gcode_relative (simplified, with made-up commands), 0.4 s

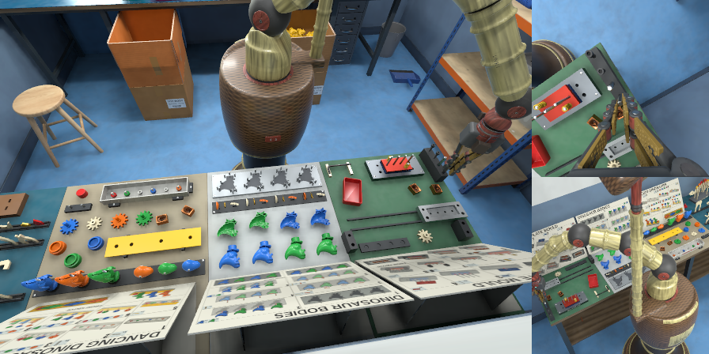R 437 584 86, -1 -1 -100, 50 87 -1, 8. Base. Camera 877 -134 800, -56 10 -83, 14 99 2

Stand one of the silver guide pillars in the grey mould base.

G91 G1 X-2.1 Y-10.4 Z47.6 A-0.1 B0.1 C-0.5 S0.0
